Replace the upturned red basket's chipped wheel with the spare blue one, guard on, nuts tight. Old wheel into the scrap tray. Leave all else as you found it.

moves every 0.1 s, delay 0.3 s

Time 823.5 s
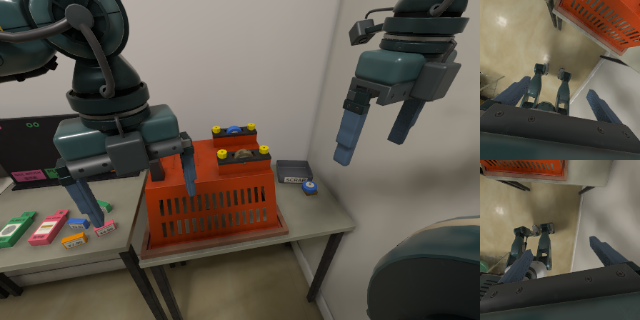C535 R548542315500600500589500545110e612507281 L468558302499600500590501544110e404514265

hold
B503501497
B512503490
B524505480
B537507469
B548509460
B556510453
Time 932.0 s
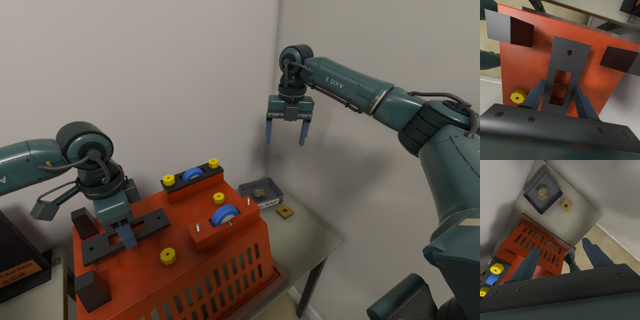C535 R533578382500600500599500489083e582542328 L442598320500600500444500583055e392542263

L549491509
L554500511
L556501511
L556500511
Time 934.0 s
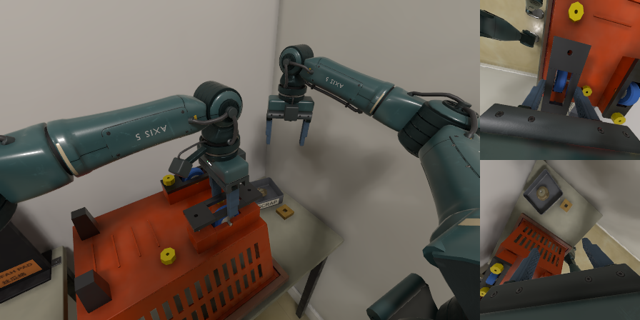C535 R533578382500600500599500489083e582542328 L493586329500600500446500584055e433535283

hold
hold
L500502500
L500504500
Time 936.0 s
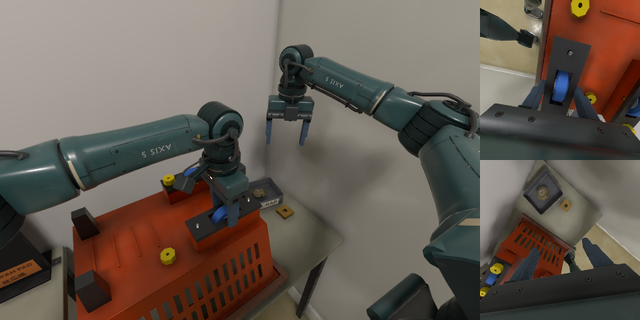C535 R533578382500600500599500489083e582542328 L492594329500600500445500583055e433539283

L500500500
hold
hold
hold
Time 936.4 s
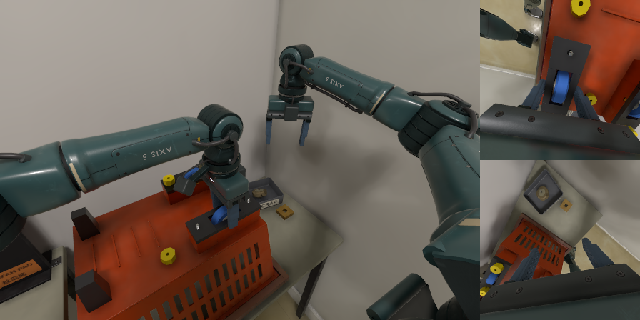C535 R533578382500600500599500489083e582542328 L492595329500600500445500583055e433539283

hold
hold
hold
hold
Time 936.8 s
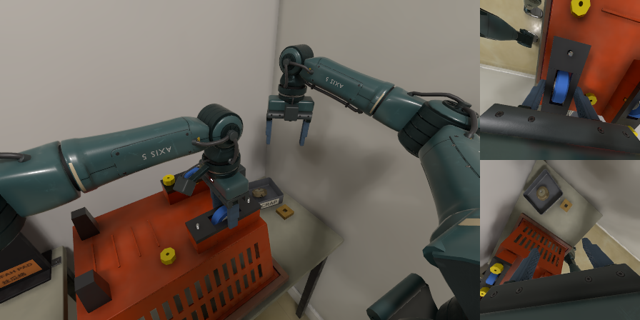C535 R533578382500600500599500489083e582542328 L492595329500600500445500583055e433539283

hold
hold
hold
L500500500500500500514
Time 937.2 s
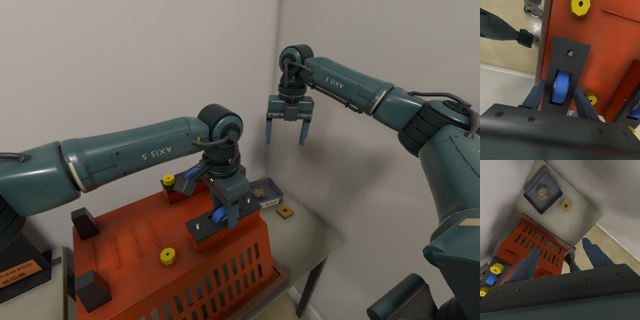C535 R533578382500600500599500489083e582542328 L492595329500600500445500583055e433539283

hold
hold
hold
hold
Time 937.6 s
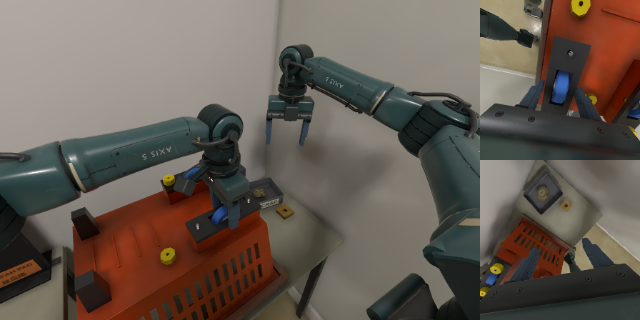C535 R533578382500600500599500489083e582542328 L492595329500600500445500583065e433539283

L500495500
L500488500
L499478500500499500500
L498471499500496500500
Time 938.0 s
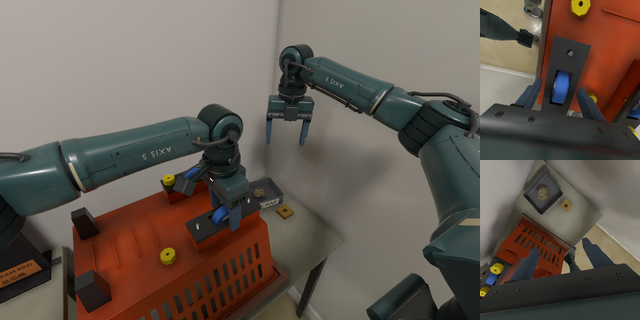C535 R533578382500600500599500489083e582542328 L492595329500600500445500583069e433539283

L495474496500489500500
L491484493500481500500
L486494491500472500500
L483498489500464500500
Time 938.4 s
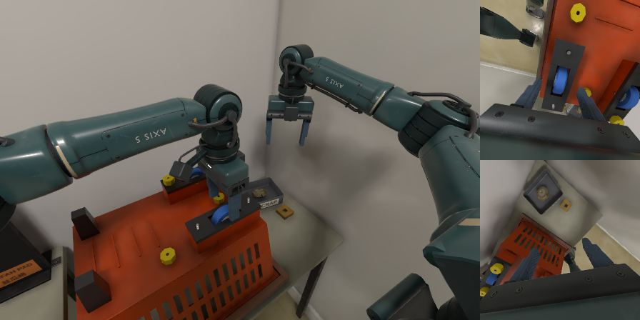C535 R533578382500600500599500489083e582542328 L492586329500600500441500581069e433535283

L479500486500457500500
L477501484500453500500
L476501484500450500500
L476501484499449500500
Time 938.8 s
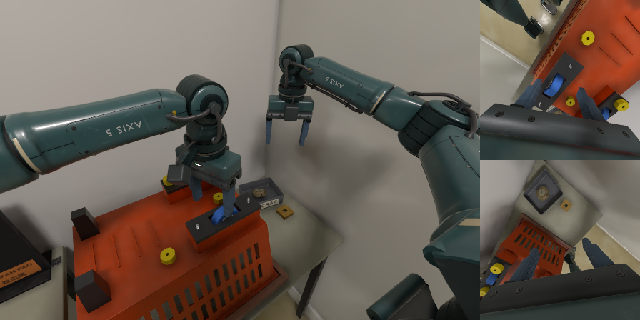C535 R533578382500600500599500489083e582542328 L486583325500600500413499549069e426532281

L476501483499449500500
L477501484500450500500
L479501485500453500500
L480501486500458500500
